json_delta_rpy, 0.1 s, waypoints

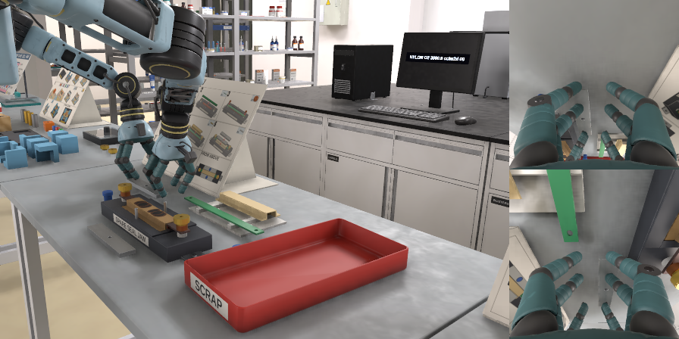R 462 126 891, -1 24 -97, -100 0 1, 32, tips 18 -24 131, 19 24 131, -19 24 131, -19 -24 131. L 461 265 892, -1 -26 -97, 100 -1 -1, 33, tips 19 24 131, 19 -25 132, -19 -24 131, -19 24 131. Base. Camera -53 -843 1232, 60 75 -27, 78 -62 0

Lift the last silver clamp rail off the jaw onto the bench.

{"right": {"position": {"x": 3.0, "y": 18.4, "z": -21.0}, "rotation": {"roll": 1.1, "pitch": -0.9, "yaw": -0.5}, "grip": 0.29, "thumb": {"thumb_x": -0.1, "thumb_y": -0.9, "thumb_z": 0.0}, "index": {"index_x": 0.0, "index_y": 0.5, "index_z": -0.2}, "middle": {"middle_x": 0.0, "middle_y": -0.7, "middle_z": -0.4}, "ring": {"ring_x": 0.0, "ring_y": 0.6, "ring_z": -0.4}}, "left": {"position": {"x": 4.4, "y": 11.0, "z": -22.2}, "rotation": {"roll": -0.1, "pitch": -0.1, "yaw": 0.4}, "index": {"index_x": 0.0, "index_y": -0.4, "index_z": -0.2}, "middle": {"middle_x": 0.0, "middle_y": -0.3, "middle_z": 0.1}, "ring": {"ring_x": 0.0, "ring_y": -0.2, "ring_z": 0.3}}, "base": {"forward": 0.7, "left": -0.2, "turn_left": 0.0}}
